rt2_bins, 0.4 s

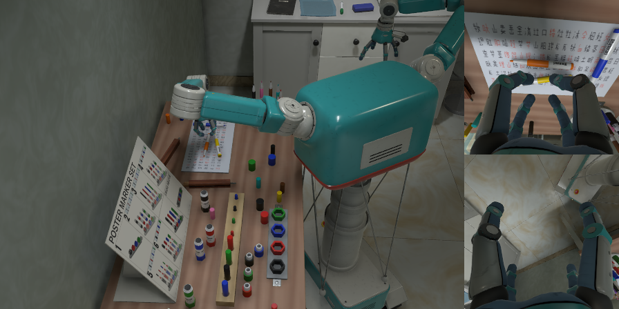R 341 -320 225, 0 0 -100, 31 95 0, 126, tips 0 -73 123, 72 0 123, 0 72 123, -72 0 123. L 376 428 92, -3 -8 -100, 94 33 -6, 34, tips 0 24 123, 24 0 123, 0 -24 123, -24 0 123. Base. Camera -950 879 1259, 68 -28 -68, -41 -91 -4

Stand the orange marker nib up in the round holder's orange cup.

0 128 128 128 128 128 128 0 128 128 128 128 128 128 128 128 128 128 128 128 123 136 122 136 112 111 186 128 128 128 128 128 128 128 128 128 128 128 128 128 128 128
